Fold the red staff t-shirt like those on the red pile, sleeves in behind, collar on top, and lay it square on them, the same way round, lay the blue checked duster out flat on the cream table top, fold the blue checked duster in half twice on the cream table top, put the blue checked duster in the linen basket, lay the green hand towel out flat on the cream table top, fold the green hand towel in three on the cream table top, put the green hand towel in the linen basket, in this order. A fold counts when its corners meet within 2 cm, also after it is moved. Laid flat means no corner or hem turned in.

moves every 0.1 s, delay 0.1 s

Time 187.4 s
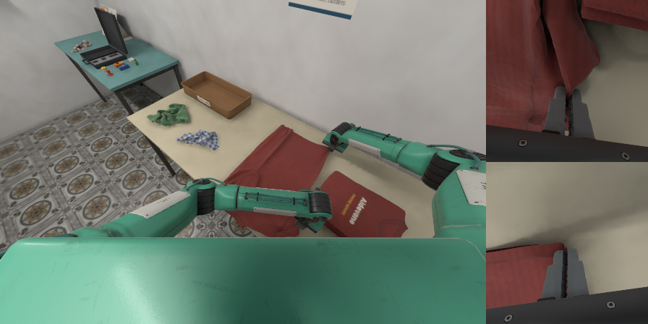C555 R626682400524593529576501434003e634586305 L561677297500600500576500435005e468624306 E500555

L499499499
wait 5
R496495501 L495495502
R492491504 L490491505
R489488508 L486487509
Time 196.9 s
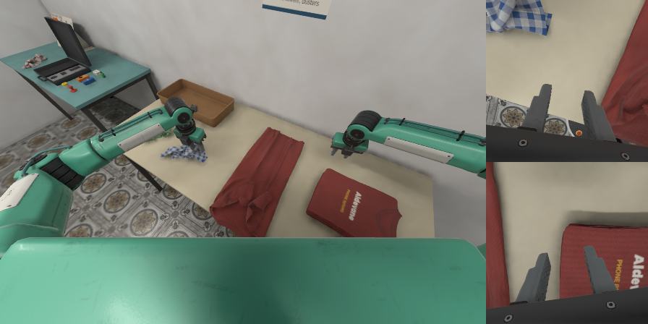C555 R607642362517597520593492463040e657564284 L454640368506600507593497464036e377593302 E500555

B551540424
B552540424
B551540426
B547538430
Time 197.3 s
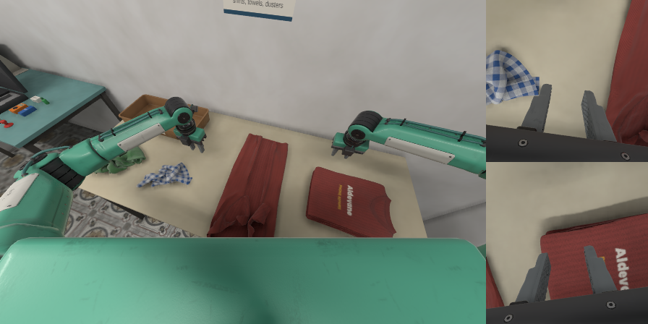C555 R608642362516597520593492463040e657564283 L454640368506600507593497464036e378593301 E500555

B542534436
L501498497 B537530445
B530524456
B521518468
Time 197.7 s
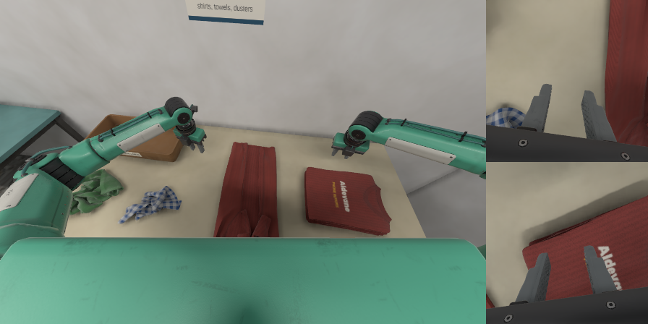C555 R608642361517597520593492463040e657564281 L454640367506600507593497464036e378593302 E500555

B512511480
hold
hold
hold
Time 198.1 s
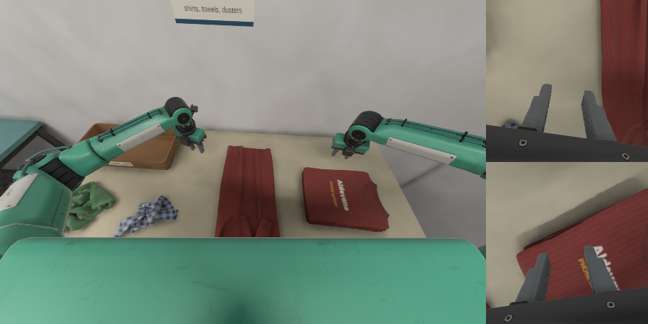C555 R608642361517597520593492463040e657564280 L454640367506600507593497464036e377593306 E500555

hold
hold
hold
hold
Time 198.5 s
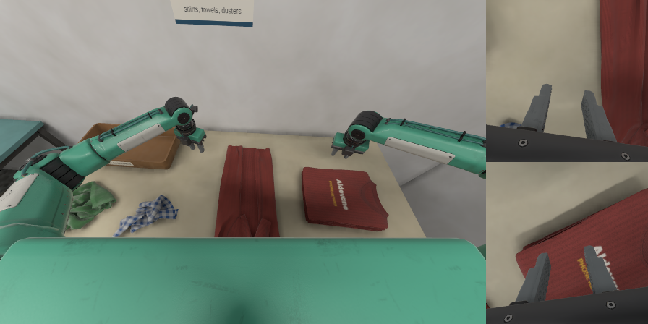C555 R607642362516597520593492463040e656564281 L454640367505600507593497464036e377593307 E500555

hold
hold
hold
R494500504499496500510 L497500501500502500514
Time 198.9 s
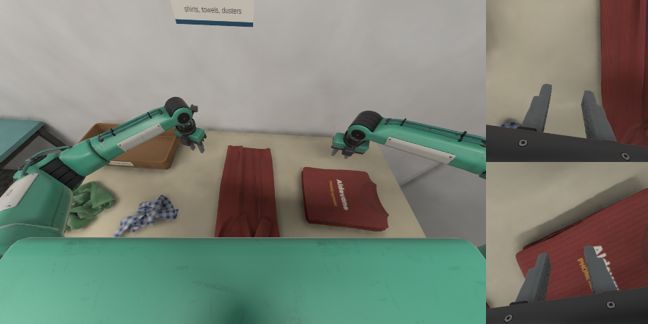C555 R607642362516597520593492463040e656564281 L454640367506600507593497464036e377593307 E500555

R488501508498491500500 L494500504500505500500
R483501513497487500500 L490500506499508501500
R479501515496484501500 L488501507499509501500
R477502517495482501500 L487501508499509501500
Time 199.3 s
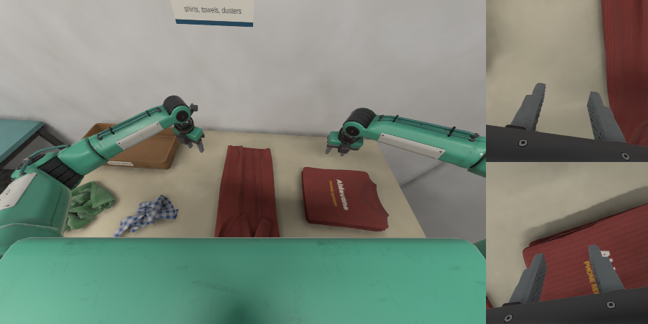C555 R602643366513597519597491478050e654565285 L451640370505600505590498456050e377592307 E500555

R477502517495482501500 L487501508499510502500
R477502517496482501500 L488500508499510502500
R478502516496482501500 L488500508500510501500
R478502516496482500500 L488500508500510501500
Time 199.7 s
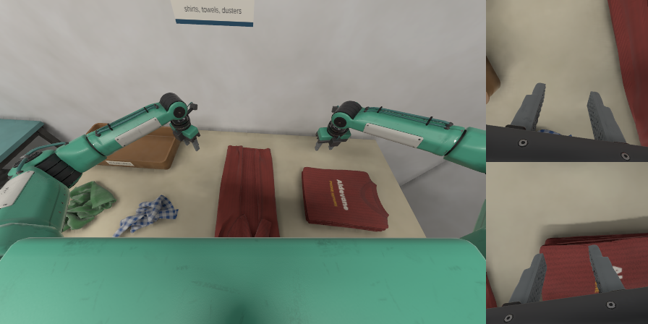C555 R592644374507599514600492505050e648566295 L446641373504600503582499443050e376591307 E500555

R478501516496482500500e480499526 L488501508499510501500
R478501516496482501500e480500524 L488501508499510501500
R478502516495482501500 L488501508499510501500
R478503516495483501500 L491501508500510502500
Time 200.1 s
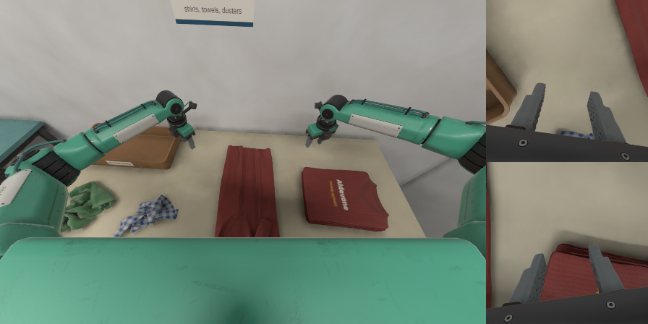C555 R583646381503600509594494532050e641567305 L441642377503600502573499431050e376589307 E500555

R478503516496483500500 L494502509500510502500
R478504514496482500500 L498503510499510501500
R477504513496482501500 L503504511499510501500
R477505513497482501500 L509506512500511501500
